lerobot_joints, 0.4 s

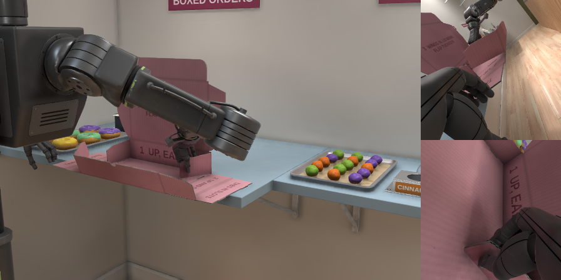R joints 48 50 -66 113 -127 52 172, 491 -122 879, 23 -11 -97, 44 90 0, 0, tips 13 32 104, 18 41 105, 2 41 104, -11 41 103, -24 40 92. L joints 50 81 -89 81 164 -64 -123, 375 381 848, 9 -41 -91, -19 89 -42, 61, tips 13 -3 105, 17 -76 106, 4 -76 106, -10 -76 102, -23 -78 91. Torso joints 742. Base. Camera -575 -911 1262, 81 54 -22, 55 -83 0
{"right_j1.pos": 47.7, "right_j2.pos": 49.9, "right_j3.pos": -66.4, "right_j4.pos": 112.9, "right_j5.pos": -127.5, "right_j6.pos": 51.7, "right_j7.pos": 171.5, "right_grip.pos": 0, "right_thumb_x.pos": 12.6, "right_thumb_y.pos": 31.8, "right_thumb_z.pos": 103.7, "right_index_x.pos": 17.7, "right_index_y.pos": 41.0, "right_index_z.pos": 105.1, "right_middle_x.pos": 1.7, "right_middle_y.pos": 41.1, "right_middle_z.pos": 104.1, "right_ring_x.pos": -10.6, "right_ring_y.pos": 41.1, "right_ring_z.pos": 102.5, "right_little_x.pos": -23.7, "right_little_y.pos": 40.1, "right_little_z.pos": 91.7, "left_j1.pos": 50.0, "left_j2.pos": 81.3, "left_j3.pos": -89.4, "left_j4.pos": 81.1, "left_j5.pos": 163.8, "left_j6.pos": -63.5, "left_j7.pos": -122.8, "left_grip.pos": 75, "left_thumb_x.pos": 12.7, "left_thumb_y.pos": -2.7, "left_thumb_z.pos": 104.7, "left_index_x.pos": 17.5, "left_index_y.pos": -75.6, "left_index_z.pos": 105.7, "left_middle_x.pos": 3.6, "left_middle_y.pos": -76.2, "left_middle_z.pos": 105.6, "left_ring_x.pos": -10.5, "left_ring_y.pos": -76.0, "left_ring_z.pos": 102.2, "left_little_x.pos": -22.8, "left_little_y.pos": -77.6, "left_little_z.pos": 90.8, "t1.pos": 742.4, "forward.pos": 0.0, "left.pos": 0.0, "turn_left.pos": 0.0}

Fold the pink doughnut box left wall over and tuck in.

{"right_j1.pos": 47.2, "right_j2.pos": 49.8, "right_j3.pos": -66.6, "right_j4.pos": 112.1, "right_j5.pos": -127.4, "right_j6.pos": 51.1, "right_j7.pos": 171.3, "right_grip.pos": 0, "right_thumb_x.pos": 21.7, "right_thumb_y.pos": 66.8, "right_thumb_z.pos": 82.7, "right_index_x.pos": 14.7, "right_index_y.pos": 17.8, "right_index_z.pos": 92.0, "right_middle_x.pos": 3.7, "right_middle_y.pos": 33.9, "right_middle_z.pos": 100.5, "right_ring_x.pos": -10.2, "right_ring_y.pos": 38.4, "right_ring_z.pos": 101.3, "right_little_x.pos": -23.8, "right_little_y.pos": 37.5, "right_little_z.pos": 90.8, "left_j1.pos": 30.9, "left_j2.pos": 70.6, "left_j3.pos": -71.5, "left_j4.pos": 72.2, "left_j5.pos": 162.3, "left_j6.pos": -65.3, "left_j7.pos": -126.5, "left_grip.pos": 75, "left_thumb_x.pos": 12.7, "left_thumb_y.pos": -3.0, "left_thumb_z.pos": 104.3, "left_index_x.pos": 17.4, "left_index_y.pos": -75.3, "left_index_z.pos": 105.7, "left_middle_x.pos": 3.4, "left_middle_y.pos": -76.4, "left_middle_z.pos": 105.6, "left_ring_x.pos": -10.4, "left_ring_y.pos": -76.2, "left_ring_z.pos": 102.2, "left_little_x.pos": -22.7, "left_little_y.pos": -77.7, "left_little_z.pos": 90.8, "t1.pos": 742.0, "forward.pos": 0.0, "left.pos": 0.1, "turn_left.pos": 0.0}
